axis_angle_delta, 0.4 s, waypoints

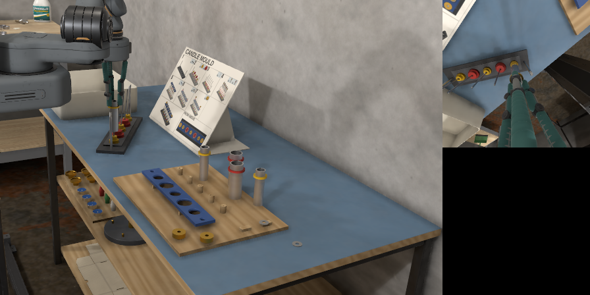R 368 229 159, 0 1 -100, -3 -100 -1, 24. Base. Camera -215 -1425 693, 48 80 -37, 87 -50 5

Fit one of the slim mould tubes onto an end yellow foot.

position: 0.0 0.0 -2.5; rotation: 0.93 -0.35 0.11 0.3; gripper: 1.5
base: 0.0 0.0 0.0
